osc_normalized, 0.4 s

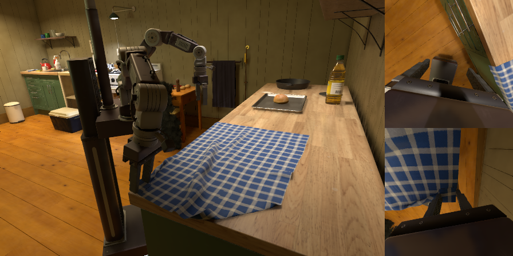R 44 -634 929, -20 18 -96, -68 -73 0, 43. L 437 -4 984, 0 0 -100, 0 -100 0, 110. Camera 52 -1214 1297, 24 90 -35, 96 -28 -5

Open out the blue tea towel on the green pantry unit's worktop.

[0.054, -0.003, 0.041, 0.000, 0.000, 0.000, 0.22, 0.000, 0.000, 0.000, 0.000, 0.000, 0.000, -1.00]
